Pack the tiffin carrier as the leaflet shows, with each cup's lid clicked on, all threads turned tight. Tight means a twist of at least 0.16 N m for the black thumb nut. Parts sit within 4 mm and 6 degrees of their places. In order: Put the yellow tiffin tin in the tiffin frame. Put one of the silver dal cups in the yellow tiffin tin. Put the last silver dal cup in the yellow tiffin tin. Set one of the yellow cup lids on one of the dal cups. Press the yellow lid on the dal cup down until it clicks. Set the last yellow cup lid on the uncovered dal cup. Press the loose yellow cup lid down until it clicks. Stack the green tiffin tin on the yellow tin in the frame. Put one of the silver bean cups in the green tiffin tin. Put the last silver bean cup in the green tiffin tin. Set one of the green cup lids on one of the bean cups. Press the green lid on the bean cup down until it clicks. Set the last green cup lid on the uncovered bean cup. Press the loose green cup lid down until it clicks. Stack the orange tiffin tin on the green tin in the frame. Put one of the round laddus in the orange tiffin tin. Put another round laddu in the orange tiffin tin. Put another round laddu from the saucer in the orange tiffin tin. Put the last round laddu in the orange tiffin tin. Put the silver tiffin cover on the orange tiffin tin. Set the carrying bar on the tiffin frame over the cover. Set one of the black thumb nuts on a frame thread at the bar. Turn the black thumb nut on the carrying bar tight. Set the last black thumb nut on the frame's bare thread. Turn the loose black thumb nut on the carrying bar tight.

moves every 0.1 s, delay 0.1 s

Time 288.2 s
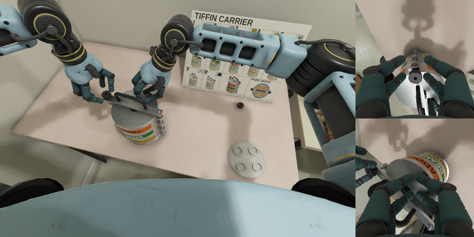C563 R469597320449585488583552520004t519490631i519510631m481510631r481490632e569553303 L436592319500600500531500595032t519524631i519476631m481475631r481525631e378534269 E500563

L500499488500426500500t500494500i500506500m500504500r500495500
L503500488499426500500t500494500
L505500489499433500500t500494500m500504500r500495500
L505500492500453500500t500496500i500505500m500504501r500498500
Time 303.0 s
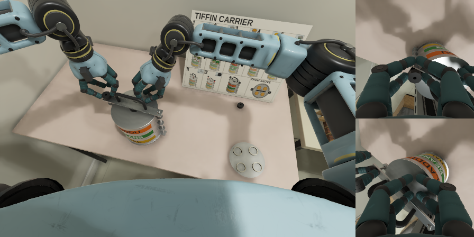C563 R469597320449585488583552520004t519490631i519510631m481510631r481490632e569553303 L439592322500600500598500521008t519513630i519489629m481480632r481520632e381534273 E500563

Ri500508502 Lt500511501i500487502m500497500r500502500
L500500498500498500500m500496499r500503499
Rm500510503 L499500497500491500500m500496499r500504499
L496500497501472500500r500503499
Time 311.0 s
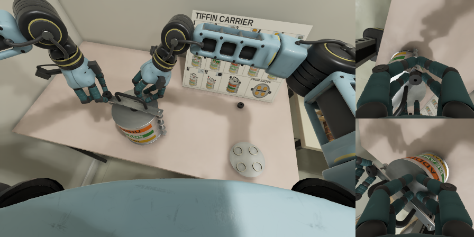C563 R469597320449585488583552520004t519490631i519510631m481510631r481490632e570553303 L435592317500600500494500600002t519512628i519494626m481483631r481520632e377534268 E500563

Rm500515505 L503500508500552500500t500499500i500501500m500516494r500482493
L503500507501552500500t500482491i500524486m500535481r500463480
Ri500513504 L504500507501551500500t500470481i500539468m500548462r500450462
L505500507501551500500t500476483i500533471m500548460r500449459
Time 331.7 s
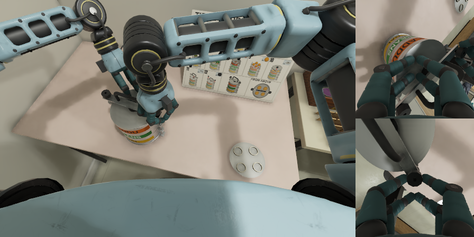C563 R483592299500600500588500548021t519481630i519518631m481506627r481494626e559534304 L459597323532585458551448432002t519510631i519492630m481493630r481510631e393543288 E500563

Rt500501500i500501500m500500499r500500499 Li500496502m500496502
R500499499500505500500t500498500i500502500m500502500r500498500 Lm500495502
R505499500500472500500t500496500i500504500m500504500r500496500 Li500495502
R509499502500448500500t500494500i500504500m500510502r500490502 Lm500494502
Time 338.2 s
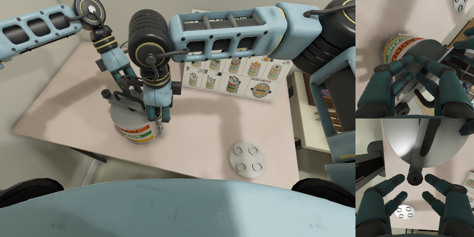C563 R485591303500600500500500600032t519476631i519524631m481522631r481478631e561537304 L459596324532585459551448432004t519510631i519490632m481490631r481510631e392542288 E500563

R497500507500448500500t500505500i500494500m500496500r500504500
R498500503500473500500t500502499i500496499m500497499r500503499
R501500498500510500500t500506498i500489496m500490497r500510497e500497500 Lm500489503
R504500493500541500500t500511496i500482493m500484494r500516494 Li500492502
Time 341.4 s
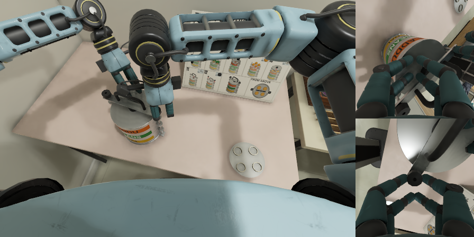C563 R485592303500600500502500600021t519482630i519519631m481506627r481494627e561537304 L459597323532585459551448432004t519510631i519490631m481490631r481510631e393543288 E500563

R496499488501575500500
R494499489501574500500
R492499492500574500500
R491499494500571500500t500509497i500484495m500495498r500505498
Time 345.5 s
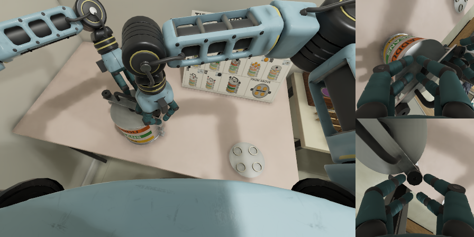C563 R484592299500600500574500567034t519475631i519525631m481515629r481485629e560536304 L459597324532585459551448432004t519510631i519490631m481490631r481510631e393543288 E500563

R506500510500426500500m500509502r500491502
R504500511500426500500
R502500512500426500500t500504500i500494500m500497501r500503501
R499500511500426500500m500497501r500503501
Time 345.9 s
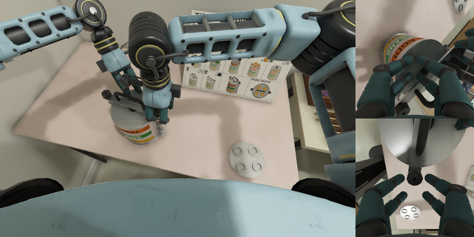C563 R485592303500600500501500600033t519476631i519524631m481522631r481478631e561538304 L459597324532585458551448432004t519510631i519490631m481490631r481510631e393543288 E500563

R497500510500430500500t500504500i500494499m500496500r500504500
R497500507500448500500t500504500i500494499m500496500r500504500
R499500503500473500500t500504500i500499500
R502500498500510500500t499500500i500499500m500499500r500501500
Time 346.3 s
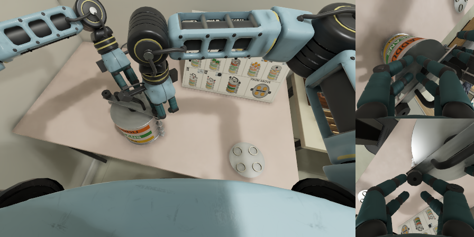C563 R484592306500600500442500581024t519480631i519520631m481518631r481483631e561539304 L459597323532585458551448432004t519510631i519490631m481490631r481510631e393543288 E500563

R504500493500541500500t500504499i500491498m500494498r500506498
R504500490500562500500t500509497i500483494m500487495r500513495e504493499
R503499488500571500500t500512495i500479491m500482492r500518492
R501499487501574500500r500513494
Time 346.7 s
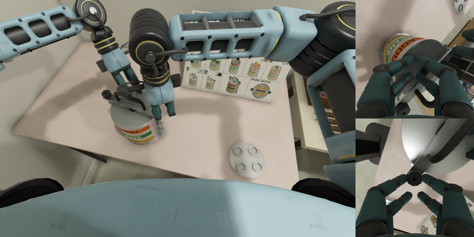C563 R485592304500600500482500598022t519481631i519519631m481510628r481490628e561539304 L459597323532585458551448432004t519510631i519490631m481490631r481510631e393543288 E500563

R498499487500574500500t500513495i500479491m500491496r500509496
R496499488500574500500t500513496
R493499489500575500500
R491499491500575500500
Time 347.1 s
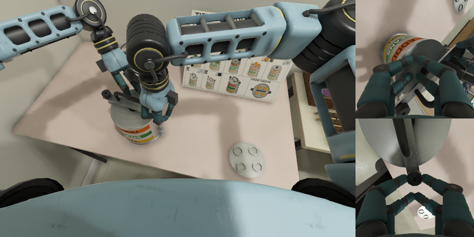C563 R484592300500600500569500573021t518481630i519518631m481506627r481494627e560535304 L459597323532585458551448432004t519510631i519490631m481490631r481510631e393543288 E500563

R491499493500571500500t500509497i500484494m500494497r500506497
R493499496500550500500t500503499i500494498m500498499r500502499
R497499498501523500500t500499500i500501500m500501500r500499500
R503499500500488500500t500497500i500503500m500503500r500497500
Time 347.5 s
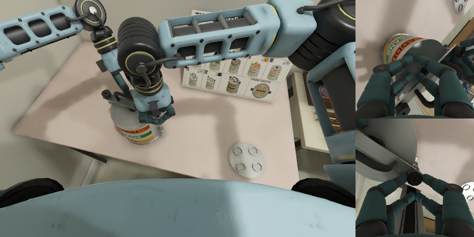C563 R482592298501600500598500519023t518480630i519520631m481507627r481493627e557534304 L459597323532585458551448432004t519510631i519490631m481490631r481510631e393543288 E500563

R507499501500459500500t500495500i500505500m500505500r500495500
R510500504500440500500t500494500i500505499m500512502r500488502
R510500506500430501500t500497500i500503500m500513503r500487503
R509500509500427501500m500511503r500488503
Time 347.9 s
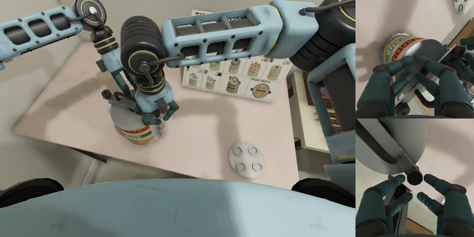C563 R484592299500600500574500567034t518475631i519525631m481516629r481484629e560536304 L459597324532585458551448432004t519510631i519490631m481490631r481510631e393543288 E500563

R507500510500426500500m500507502
R504500511500426500500m500505501
R502500511500426500500t500505501i500495500m500497501r500503501
R499500511500426500500t500509501m500497501r500503501
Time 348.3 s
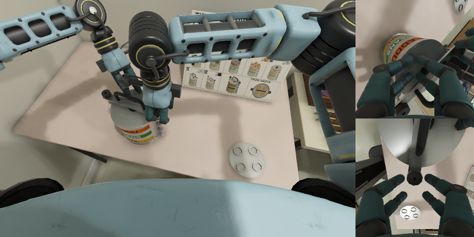C563 R485592303500600500500500600032t518476631i519524631m481523631r481478630e562538304 L459597324532585458551448432004t519510631i519490631m481490631r481510631e393543288 E500563

R497500510500430500500t500504501i500495500m500496501r500504501
R497500507500448500500t500505500i500495500m500495500r500504500
R498500503500474500500t500504498i500494498m500495498r500504498
R502500498500510500500t500509497i500488496m500489496r500511496
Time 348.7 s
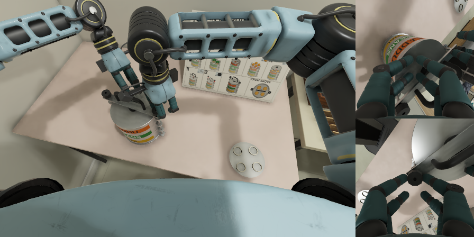C563 R484592306500600500441500581023t518481632i519520631m481517631r481482631e561539304 L459597323532585458551448432004t519510631i519490631m481490631r481510631e393543288 E500563

R504499494500542500500t500513494i500481492m500484493r500517493e504493499
R504499490500562500500t500513495i500481492m500485494e503492499
R503499488500571500500t500514495i500479492r500511496
R500499487500574500500r500506497 Li500495502
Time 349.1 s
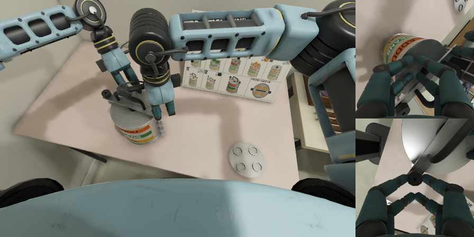C563 R485592304500600500482500598021t518482631i519519631m481506626r481494626e561538304 L459596324532585458551448432004t519510631i519490631m481490631r481510631e393543288 E500563

R498499488500574500500
R496499489500575500500r500506497
R494499490500575500500
R492499492500575500500
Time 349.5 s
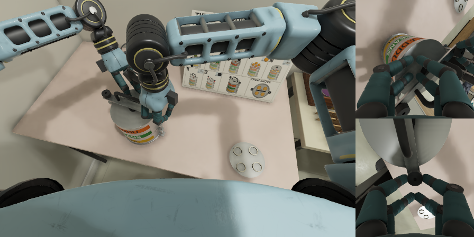C563 R484592300500600500569500573021t518482631i519519631m481506627r481494627e560536304 L459597323532585458551448432004t519510631i519490631m481490631r481510631e393543288 E500563

R491499494500571500500t500511497i500485495m500495498r500505498
R494499496500550500500t500504499i500495498m500498499r500502499
R498499498501524500500t500499500i500501500m500501500r500499500
R503499500500488500500t500497500i500503500m500503500r500497500
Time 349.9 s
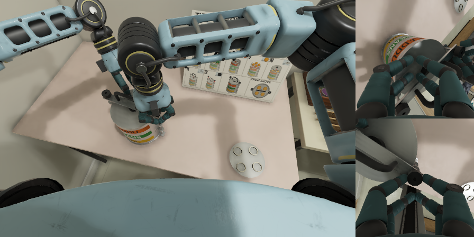C563 R482592298500600500598500519023t518481631i519520631m481507627r481493627e558534304 L459597323532585458551448432004t519510631i519490631m481490631r481510631e393543288 E500563

R508499501500459500500t500495499i500505499m500505500r500495500
R510500504500439500500t500494500i500506500m500512503r500488503
R510500506500430500500t500497500i500503500m500513503r500487503
R508500508500427500500i500500501m500511503r500489503
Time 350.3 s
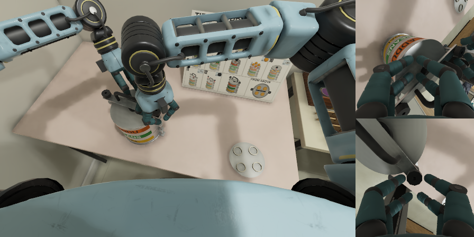C563 R484592300500600500574500567034t518475631i519525631m481516629r481484629e560536304 L459597324532585458551448432004t519510631i519490631m481490631r481510631e393543288 E500563

R507500509500427500500i500499500m500507502r500493502
R505500511500426500500m500505501r500495501
R502500512500426500500t500505500i500495500m500497501r500503501
R499500511499426500500r500504501
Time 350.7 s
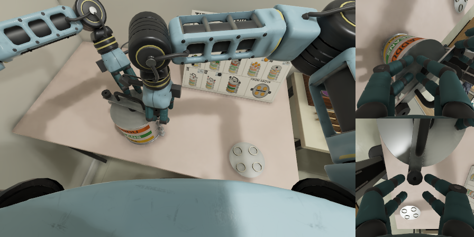C563 R485592303500600500500500600031t518476631i519524631m481523631r481477631e562538304 L459597324532585458551448432004t519510631i519490631m481490631r481510631e393543288 E500563

R497500510499430500500t500505500i500495500
R497500507500448500500i500495500m500495500r500504500 Li500494502
R498500503500473500500t500504499i500493498m500494498r500506498
R501499498501510500500t500508497i500486495m500488495r500513495
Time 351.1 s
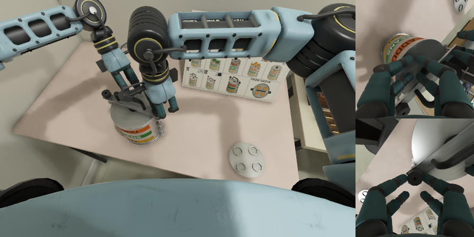C563 R484592306500600500441500581024t518480631i519520631m481517631r481483631e561539304 L459597323532585458551448432004t519510631i519490631m481490631r481510631e393543288 E500563

R504499493500542500500t500513495i500480492m500483492r500517492e504493499
R504499490500562500500i500481492m500487494e504492499
R503499488500571500500t500513495i500480492m500490496r500509496 Lm500487504
R500499487500573500500m500493498
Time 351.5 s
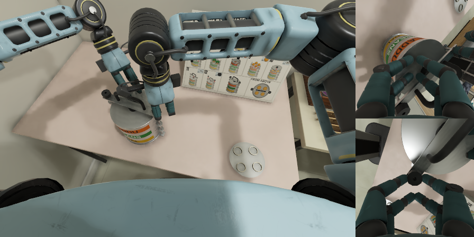C563 R485592304500600500482500598021t518482630i519519631m481506626r481494626e561538304 L459596323532585458551448432004t519510631i519490631m481490631r481510631e393543288 E500563

R498499487501574500500
R496499488501575500500
R494499490500575500500
R492499492500575501500
